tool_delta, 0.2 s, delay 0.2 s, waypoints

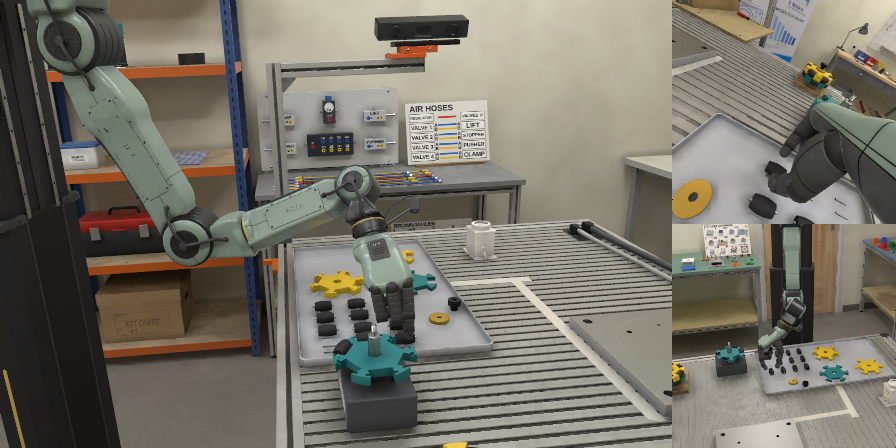R 104 471 890, 18 98 2, 10 0 -100, 16, tips 20 31 149, 20 81 150, 8 53 89, -13 48 79. Base. Camera 517, -1 30 95, 100 4 0

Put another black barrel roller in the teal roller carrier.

R498501511500500500501t500499500i500500500m500500500r500501500 B500500500
